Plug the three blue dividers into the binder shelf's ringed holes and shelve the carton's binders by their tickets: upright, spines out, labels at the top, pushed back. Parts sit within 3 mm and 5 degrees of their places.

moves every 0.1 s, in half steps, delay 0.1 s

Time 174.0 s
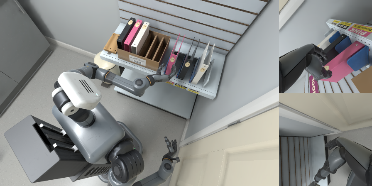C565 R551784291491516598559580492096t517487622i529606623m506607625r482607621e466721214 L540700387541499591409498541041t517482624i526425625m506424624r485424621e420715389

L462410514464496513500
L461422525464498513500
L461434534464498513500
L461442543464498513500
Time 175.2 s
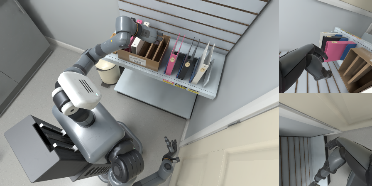C565 R551784291491516598559580492096t517487622i529606623m506607625r482607621e466721214 L515668414526574562408499540041t517482624i526425625m506424624r485424621e423698401

L472496569465502516500
L474502570465502516500
L475508572466502514500e493460519
L475512572466502514500e489450521
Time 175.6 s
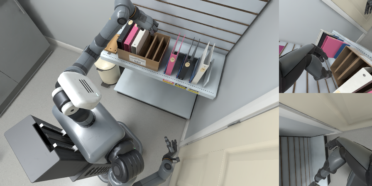C565 R551784291491516598559580492096t517487622i529606623m506607625r482607621e466721214 L509668428517590540409499542041t517482624i526425625m506424624r485424621e426693404

L474514574465502516500e489442521
L477524571468502515500e494448517
L479540568470502514500e496458512
L483552552478500509500e489474508
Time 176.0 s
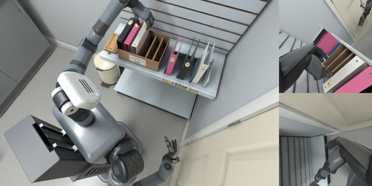C565 R551784291491516598559580492096t517487622i529606623m506607625r482607621e466721214 L503673443507599515410499544041t517482624i526425625m506424624r485424621e424681408

L491554527489500504500
L496544507
L501524498
L501510498
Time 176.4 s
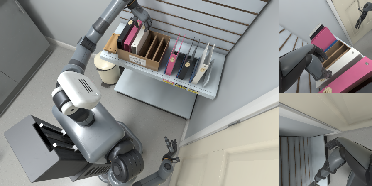C565 R551784291491517598559580492096t517487622i529606623m506607625r482607621e466721214 L501683448504600508410500544041t517482624i526425625m506424624r485424621e422680408

hold
hold
hold
L498520499
L497538501
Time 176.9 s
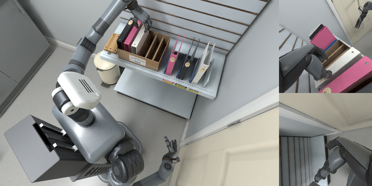C565 R551784291491517598559580492096t517487622i529606623m506607625r482607621e466721214 L501684448504600508410500544041t517482624i526425625m506424624r485424621e421681408

L497548501
L497546501
L500540500
L501530498
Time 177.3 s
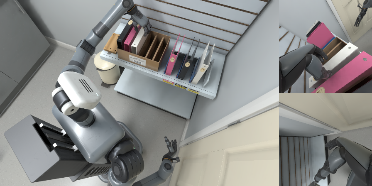C565 R551784291491517598559580492096t517487622i529606623m506607625r482607621e466721214 L501693448504600508410500544041t517482624i526425625m506424624r485424621e419685407

L501516498
hold
hold
Lt500498500i500503500m500502500r500503500
Lt500492500i499508500m500508500r501508500
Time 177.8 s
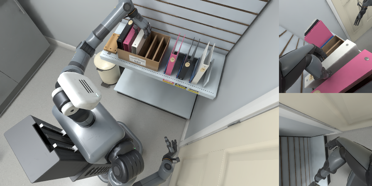C565 R551784291491516598559580492096t517487622i529606623m506607625r482607621e466721214 L501697448504600508410500544041t516481623i526425625m506424624r485424621e418687406

Lt501497500i500502500m500501500r500505500
Lt501486497i500506498m500502499r500504500
Lt503474492i499513496m500504498
Lt504465487i498520494m500509497r500506499
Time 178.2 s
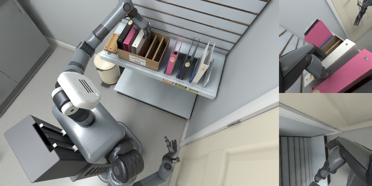C565 R551784291491516598559580492096t517487622i529606623m506607625r482607621e466721214 L501697448504600508410500544033t517478623i526428625m506428624r485430621e418687406

L500496500t504467488
L500480500t504466487i498522494m500510497r501507498
L500456500
L500424500
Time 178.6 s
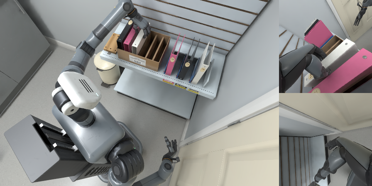C565 R551784291491517598559580492096t517487622i529606623m506607625r482607621e466721214 L501696448504600508410500544030t516475623i526428624m506429624r485430621e418687407

L498400499m500509498
L500388496504500497500
L504392488511500496500
L512410477521500493500
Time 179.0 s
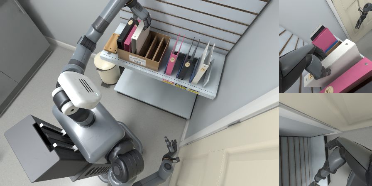C565 R551784291491517598559580492096t517487622i529606623m506607625r482607621e466721214 L501677448505599509410500544030t516476623i526429624m506429624r485430621e422677409

L517430466529500488500
L520444461534500486500
L522450462534500486500
L522454462534500486500
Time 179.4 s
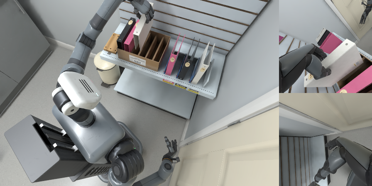C565 R551784291491516598559580492096t517487622i529606623m506607625r482607621e466721214 L504660442512595528410498544030t516476623i526429624m506429624r485431621e422674410

L522456462534500486500
L522460462534500486500
L523462462534500486500
L525466463535500484500
